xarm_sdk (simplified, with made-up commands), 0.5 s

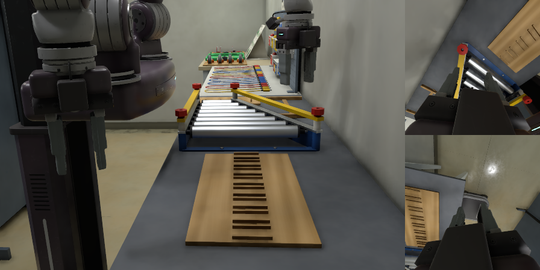R 101 -445 147, 0 0 -100, -92 -40 0, 40. L 455 53 180, 1 0 -100, -88 -48 -1, 60. Base. Camera 315 -929 325, -9 95 -28, 100 9 -3
right.set_servo_cartesian([101.5, -444.7, 146.9, -180.0, 0.2, -66.7])
right.set_gripper_position(362)
left.set_servo_cartesian([454.6, 53.1, 179.5, -179.7, -0.3, -61.1])
left.set_gripper_position(540)
base.move(0.0, 0.0, 0.0)

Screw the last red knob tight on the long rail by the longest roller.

right.set_servo_cartesian([101.5, -444.6, 147.0, -180.0, 0.1, -66.7])
left.set_servo_cartesian([439.1, 58.5, 196.1, -180.1, 0.1, -61.1])
base.move(0.0, -0.1, 0.0)
